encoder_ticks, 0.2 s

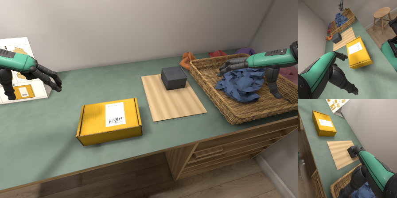R joints 78 86 -65 111 108 -65 -27, 445 -309 1054, 0 0 -100, 64 77 0, 96, tips 15 -36 106, 21 130 107, 4 131 108, -13 130 104, -30 124 84. L joints 81 87 -66 107 116 -76 -46, 414 341 1063, -3 5 -100, -43 90 6, 96, tips 15 12 123, 24 -106 124, 7 -106 125, -10 -41 66, -22 -39 60. Torso joints 283. Base. Head 0 41. Camera 119 0 1338, 69 0 -72, 0 -100 0
2940,3025,1304,3314,3276,1313,1737,96,15,-36,106,21,130,107,4,131,108,-13,130,104,-30,124,84,2970,3042,1299,3263,3373,1178,1526,96,15,12,123,24,-106,124,7,-106,125,-10,-41,66,-22,-39,60,283,0,0,2048,2048,2518

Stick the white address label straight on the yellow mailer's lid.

2940,3028,1305,3318,3275,1317,1740,96,14,-37,106,21,130,107,4,131,108,-12,131,104,-30,126,83,2969,3045,1299,3266,3373,1180,1527,96,15,12,123,24,-106,125,7,-107,125,-10,-41,66,-21,-39,60,283,0,0,2048,2048,2518
